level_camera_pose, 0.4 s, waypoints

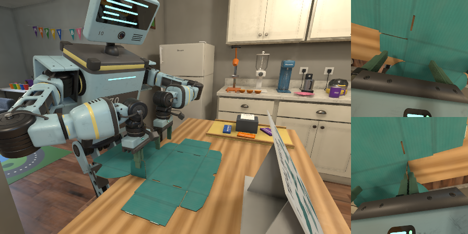R -137 365 585, 1 100 0, -40 1 -92, 2. L -60 375 798, -1 100 0, -40 -1 -92, 110. Base. Camera 1274, 0 30 95, 100 1 0
R466591396501600500460501408002 L485594449499600500460499408110 B500500500

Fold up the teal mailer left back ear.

R466591396501600500460500408000 L487594448498600500460499408110
